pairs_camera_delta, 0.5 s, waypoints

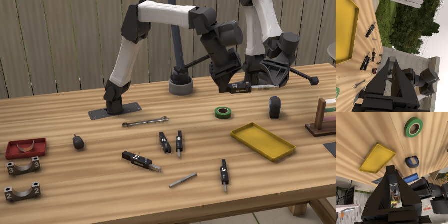R 180 -82 1472, 49 69 53, 2 -62 79, 18. L 359 -85 1464, -58 52 -63, -6 -80 -60, 11. Camera 840, -2 -87 -50

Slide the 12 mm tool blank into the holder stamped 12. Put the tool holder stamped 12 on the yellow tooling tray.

R: position x=+0 y=+1 z=-1 rotation rx=-0.3 ry=+0.1 rz=+0.1 grip=-10 | L: position x=-18 y=+0 z=+1 rotation rx=+0.1 ry=-0.6 rz=-1.0 grip=-5
